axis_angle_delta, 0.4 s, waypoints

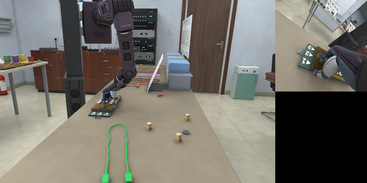R 49 -384 39, 0 0 -100, -78 63 0, 18, tips 12 16 104, 13 57 105, 5 37 62, -8 34 55, -18 33 50. Base. Camera -74 -1239 359, 28 92 -28, 96 -29 1

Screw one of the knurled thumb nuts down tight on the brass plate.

position: -2.2 -0.8 0.0; rotation: -0.22 0.89 0.40 0.1; gripper: 2.4; thumb: 0.0 0.0 0.0; index: 0.0 1.1 0.1; middle: 0.0 0.0 0.0; ring: 0.0 0.0 0.0; little: 0.0 0.0 0.0
base: 0.0 0.0 0.0
